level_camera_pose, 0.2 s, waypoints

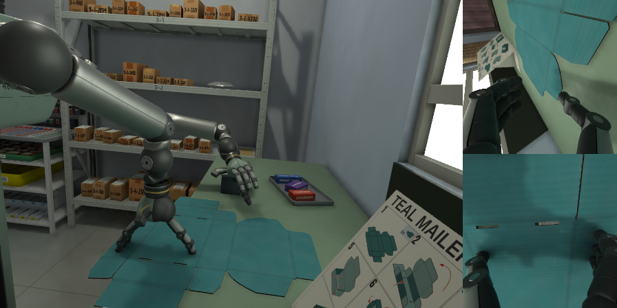R -159 412 650, 2 100 -1, -99 2 10, 126, tips 0 -91 135, 23 89 137, 0 89 137, -23 89 137. L 82 341 895, 34 47 -81, 9 84 53, 60, tips 0 40 145, 23 -38 147, 0 -38 147, -23 -38 147. Base. Camera 1218, 2 23 97, 100 -7 0
R460603412502600499401502510126t500500500i500500500m500500500r500500500 L520585474534547419509584553060t500500500i500500500m500500500r500500500 B500500500

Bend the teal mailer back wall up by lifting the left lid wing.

R460605412510600499401510509126t500502501m500500501r500499500 L522586474534548419509584553060
